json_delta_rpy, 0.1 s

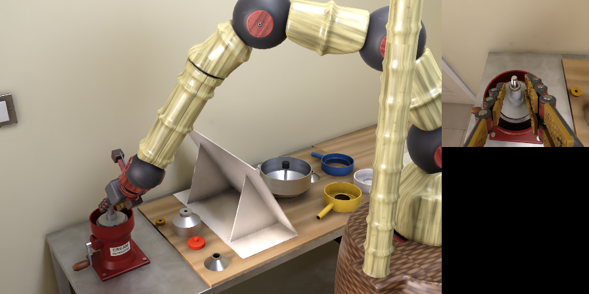R 584 536 967, 73 17 -66, 23 -97 0, 32. Camera -569 737 1656, 82 -37 -43, -43 -90 -3

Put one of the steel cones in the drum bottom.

{}
